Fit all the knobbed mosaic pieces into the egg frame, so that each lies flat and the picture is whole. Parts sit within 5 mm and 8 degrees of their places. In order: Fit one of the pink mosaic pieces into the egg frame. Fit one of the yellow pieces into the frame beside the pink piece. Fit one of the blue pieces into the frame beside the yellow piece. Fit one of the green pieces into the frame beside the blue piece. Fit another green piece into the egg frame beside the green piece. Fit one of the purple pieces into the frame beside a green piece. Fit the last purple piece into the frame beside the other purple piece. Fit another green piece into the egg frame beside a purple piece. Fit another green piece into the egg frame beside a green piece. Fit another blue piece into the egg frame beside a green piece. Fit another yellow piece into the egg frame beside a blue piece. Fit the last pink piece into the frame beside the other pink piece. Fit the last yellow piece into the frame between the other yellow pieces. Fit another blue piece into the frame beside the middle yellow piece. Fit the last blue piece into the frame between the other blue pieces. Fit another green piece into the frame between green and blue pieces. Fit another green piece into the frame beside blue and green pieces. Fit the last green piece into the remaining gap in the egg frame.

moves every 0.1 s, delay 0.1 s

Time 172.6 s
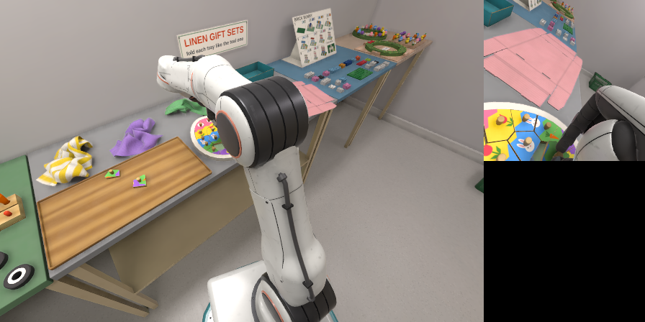C547 R483629414505600502592494539000t522551676i523579678m509564589r485561580l469560572e505544309

R503513501
R501510500
R500505499500500500500
hold
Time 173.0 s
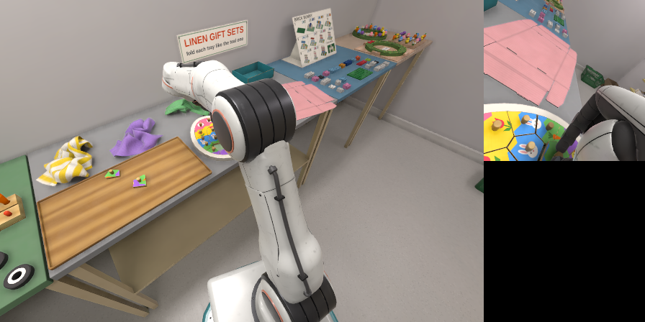C547 R484634415506600502593494535000t522551676i523579678m509564589r485561580l469560572e504545311

hold
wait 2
R501500500
R501501500500501500500
R501502499
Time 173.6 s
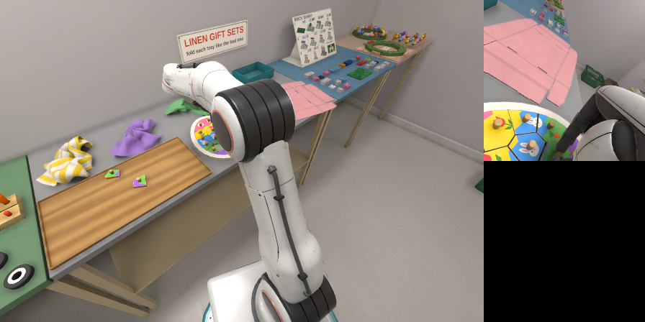C547 R484634415506600502593494535000t522551676i523579678m509564589r485561580l469560572e504545312

R501503499
R501504500
R501504500
R501502500
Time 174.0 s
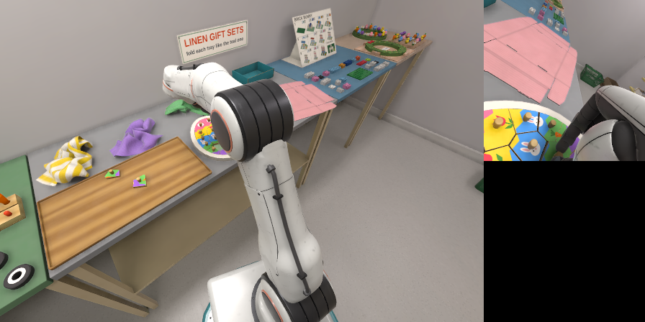C547 R484636415506600502594494535000t522551676i523579678m509564589r485561580l469560572e504546312

R501501500
hold
hold
hold
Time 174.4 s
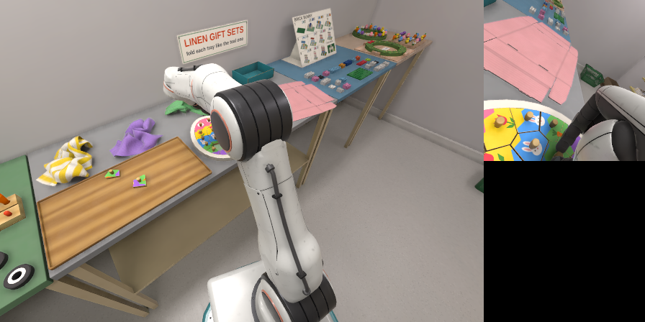C547 R484637415506600502594494535000t522551676i523579678m509564589r485561580l469560572e504546312

hold
hold
R500499498
hold
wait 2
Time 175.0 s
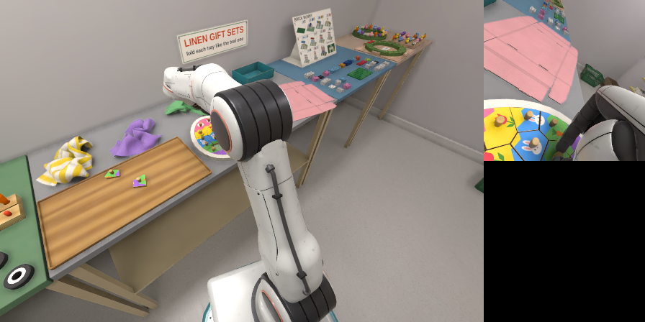C547 R484637415506600502594494535000t522551676i523579678m509564589r485561580l469560572e504546312

R501500500t501505499i501495499
Rt499500500i500499500
R502500500t500499500i500501500
Rt500498500i500501500
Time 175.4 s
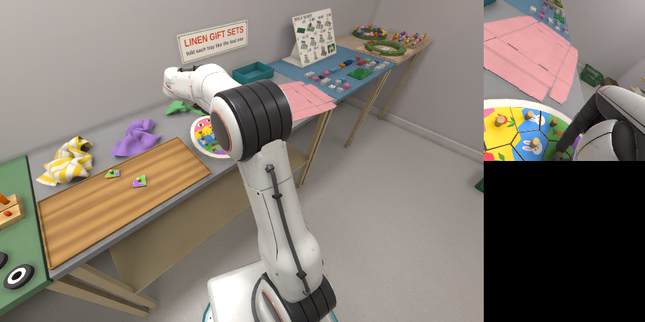C547 R484637415506600502594494535002t521550677i523581679m509564589r485561580l469560572e504546312

Ri500502500
Rt500498500i499503500
Rt500497500i499504500
Ri499505500m500500503r500499502l500499502
R500495499t500499500m500498509r500500505l501497507
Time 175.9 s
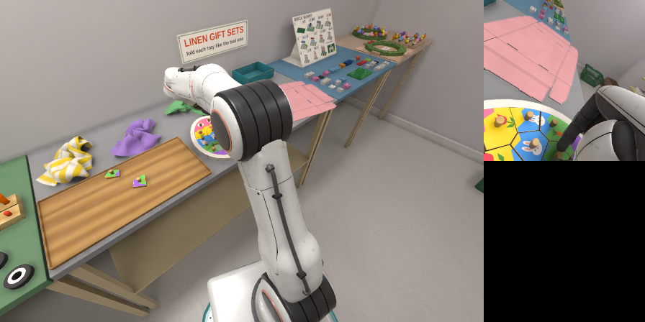C547 R485637415506600502594494535006t521547677i522584679m509564590r485561580l469560572e504546312

R500490499m500499506r500498505l501498505
R499485499m499498509r500497509l501498507
R497484498i500500499m499499507l501499506
R487485493500498500500m500499507r500501505l501499505
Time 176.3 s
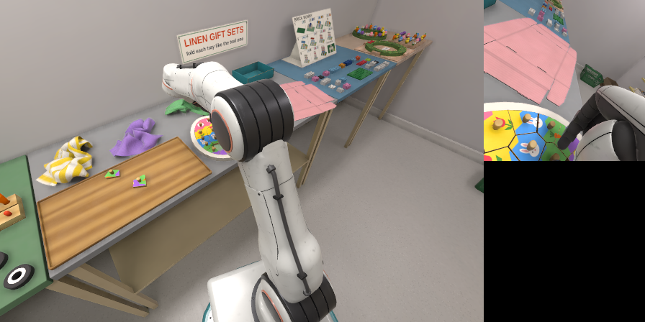C547 R484633415506600502594494535007t521546677i522587679m509562599r486558588l469557580e504545311

R476489487500495500500r500500503
R462493480500493500500m500501502r500500503l501499502
R452497476500492500500r500499502
R447500474500491500500m500500501
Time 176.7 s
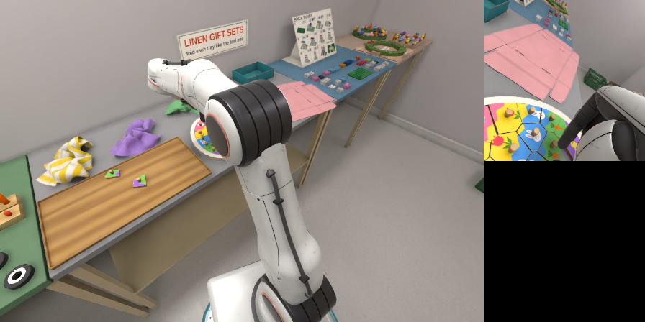C547 R471629408506600503591494542007t521546676i522587678m509562604r486558593l470555584e500544307

R444500472500490501500m500500501
R445500472500490501500
R444499472500490501500
R445499473499490501500
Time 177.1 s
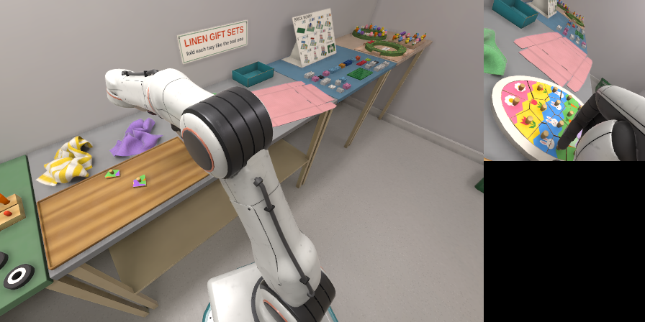C547 R446629396506600504583493555007t521546677i522587678m509562605r486557593l470555585e493546303

R445499472499490501500
R444499472499490501500
R445499473500490501500
R445499473500490502500
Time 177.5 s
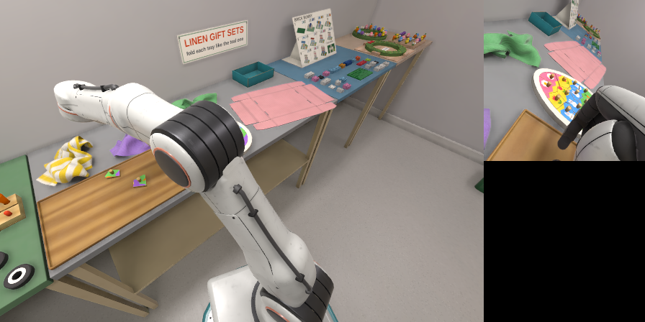C547 R422629384506600504574493567007t521546677i522587678m509562605r486557593l470555585e482551300

R445499473499490502500
R444500472499490501500
R446502474500490501500
R454505478500491502500
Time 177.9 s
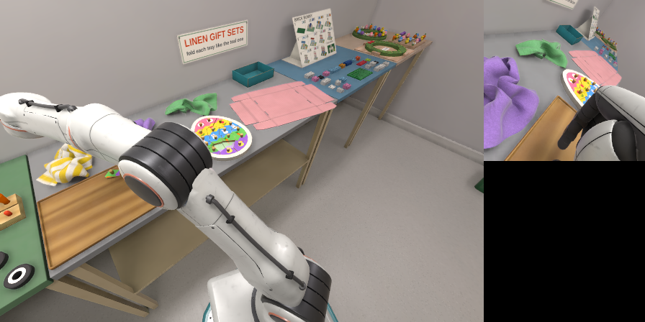C547 R397629371505600505564493577007t521546677i522587678m509562605r486557593l470555585e470559297

R463508482500493502500
R477508489500496501500
R489507495500498501500
R497503499
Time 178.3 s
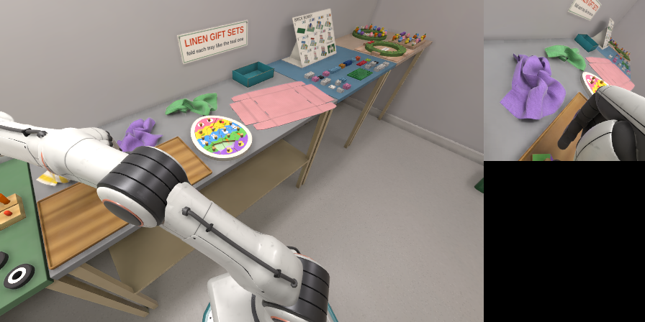C547 R383633364505600505557493582007t521546677i522587678m509562605r486557593l470555585e463566296

hold
hold
hold
hold
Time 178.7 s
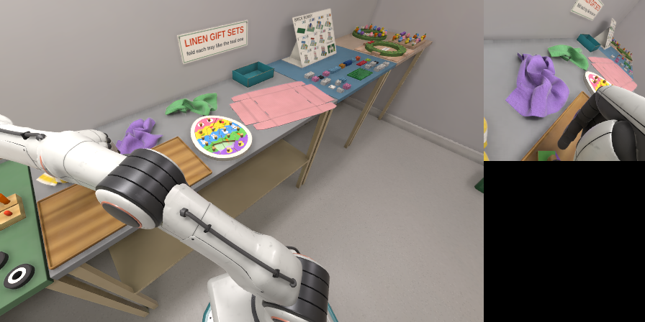C547 R383634364504600505556493582007t521546677i522587678m509562605r486557593l470555585e464566296

hold
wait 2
R501501500
R501504500
R502507500
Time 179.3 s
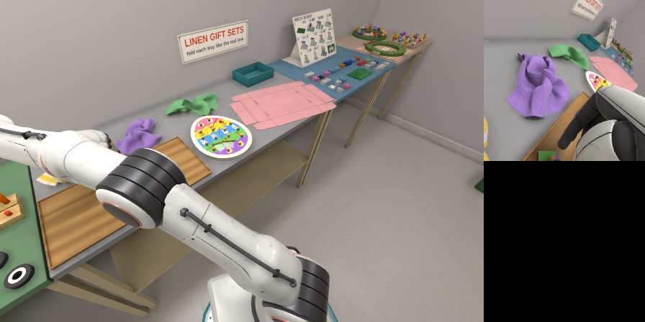C547 R383635364504600505556494582007t521546677i522587678m509562605r486557593l470555585e463566296

R502508500t500502500i500498500
R501507500t500505500i500496500
R501505499
Rt500504500i500496500
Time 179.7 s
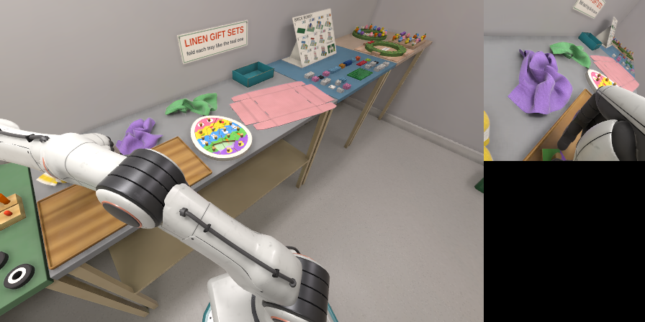C547 R383638365504600505556493582002t522550677i522584678m509562605r486557593l470555585e463566296

R501500499t500504500i501496500
Rt500504500i501496500
Rt500501499i500498499
Rt500505498i500495498m500500498r500500498l500501498
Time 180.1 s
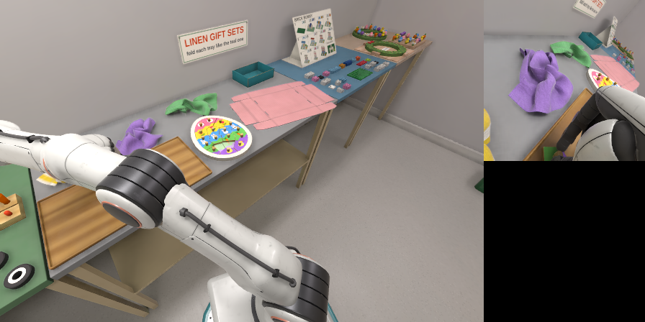C547 R383638364504600505557493582000t521552677i523582678m509562605r486557593l470555585e463566296

R501498499t501508497i501491497m500499495r500500496l501500496
R502493499t501510497r500500496l501501496
R502486500m500500495r500500496l501501496
R504479501m500500495r500500496l501501496
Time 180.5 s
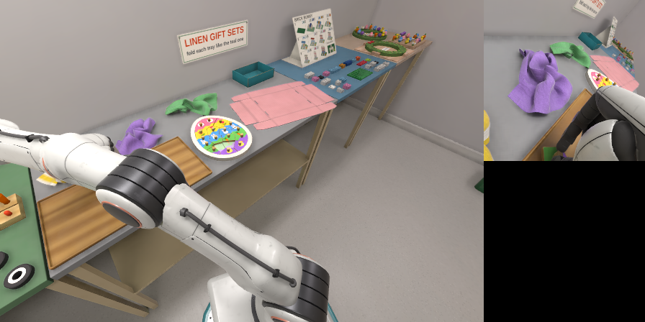C547 R383636364504600505557494582000t521552676i523581678m509561601r486557589l470556580e464566296

R509476503500502500500r500501496
R521478507500507500500m500500496r500501496l500501497
R534483511500511500500m500500496r500501496l500501497
R546491516499514500500
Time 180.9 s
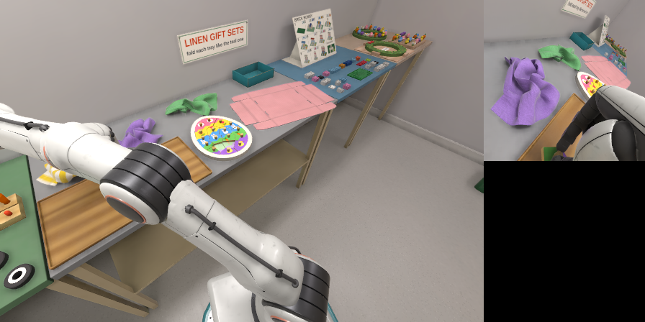C547 R391627368504600505564494577000t521552676i523581678m509562595r486558584l470557576e468562297

R555496519500517500500m500500496r500501496l500501497
R559499521500519500500
R559499521500519499500m500501496r499502498l500501498
R559500521499519499500
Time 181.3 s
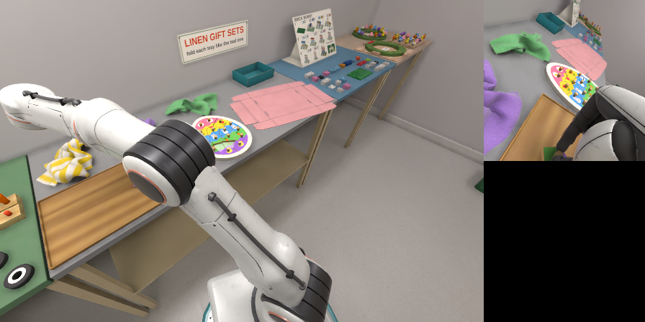C547 R415626377504600504582495557000t521552676i523581678m509562591r486559580l469559573e478554301

R559500520499519499500m500502498r499502499l500501499
R560500521500519499500
R560500521500519498500
R559500521500519498500
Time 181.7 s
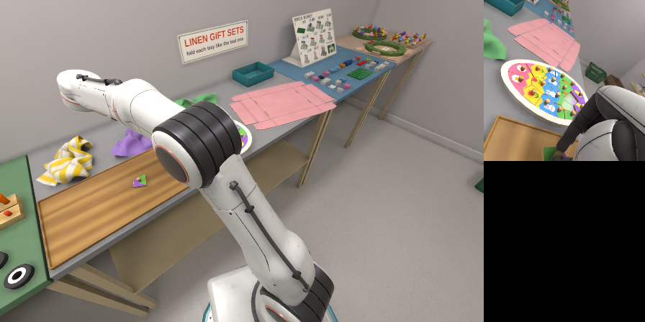C547 R439626386504600502594495533000t521552676i523581678m509564589r485561580l469560572e487550305

R560499522500519499500
R559499521500518499500
R557500520500518499500
R550504517500516499500
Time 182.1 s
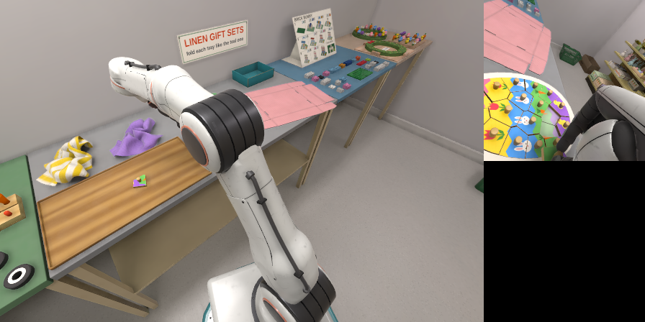C547 R464626396505600501600495505000t521552676i523581678m509564589r485561580l469560572e495548311

R540508513500513499500
R526512508500508498500
R514514505500504498500
R505513502500502499500
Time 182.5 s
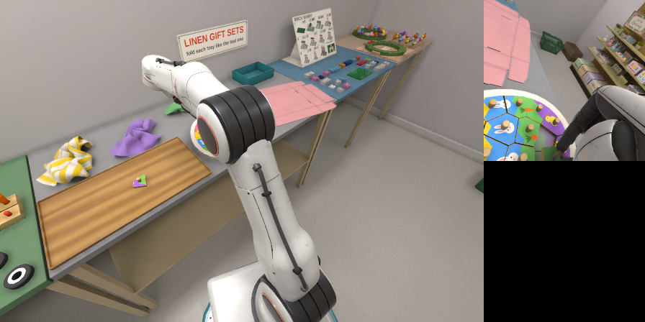C547 R476631400506600500600494492000t521552676i523581678m509564589r485561580l469560572e498550315

R502509500
R501504499
hold
hold
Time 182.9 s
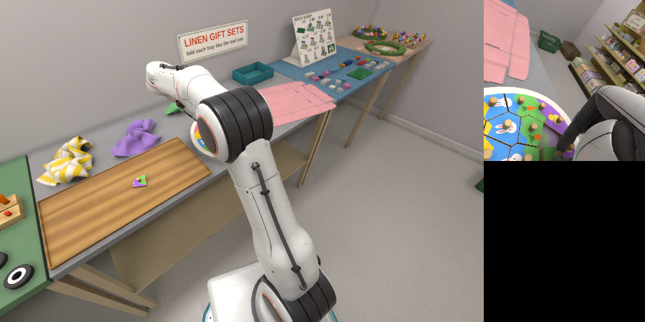C547 R476634400506600500599494491000t521552676i523581678m509564589r485561580l469560572e498550316

hold
hold
hold
R501500499
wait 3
R500499499
R500500499500501500500
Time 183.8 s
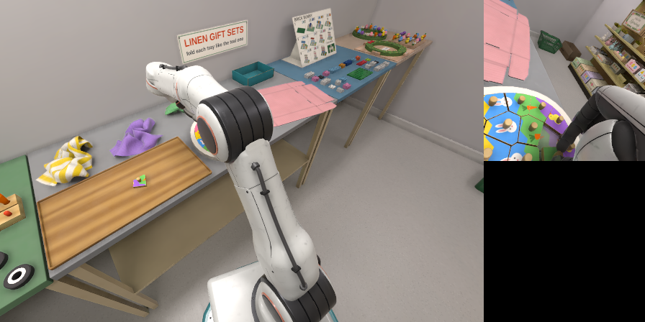C547 R476634400506600500599494491000t521552676i523581678m509564589r485561580l469560572e498550316

hold
R501501499500501500500
R501502499
R501503499
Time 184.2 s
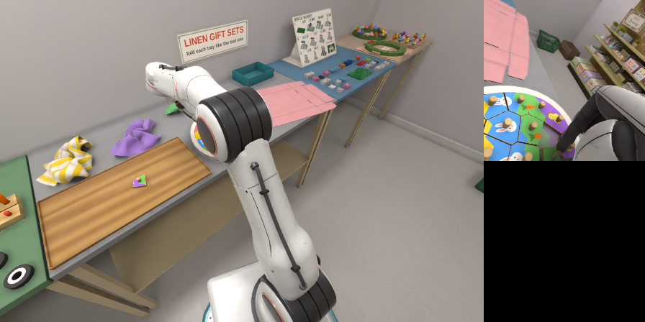C547 R476635400506600499599494490000t521552676i523581678m509564589r485561580l469560572e497551316

R501503499t502509497
R501503500
R501503500
hold
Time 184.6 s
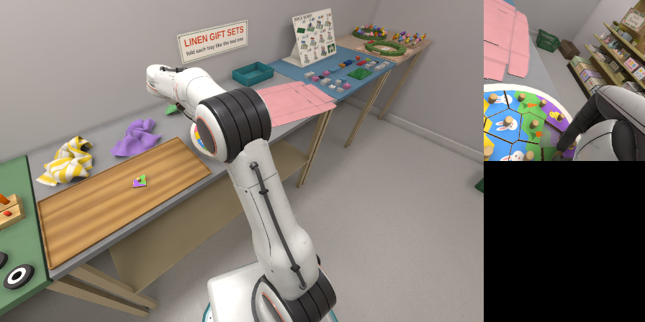C547 R476637400506600499599494490000t522553676i523581678m509564589r485561580l469560572e497551317

R501500499
hold
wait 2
R501499499500499500500t501504499i501496499
R501500499500498500500t500499500i500499500
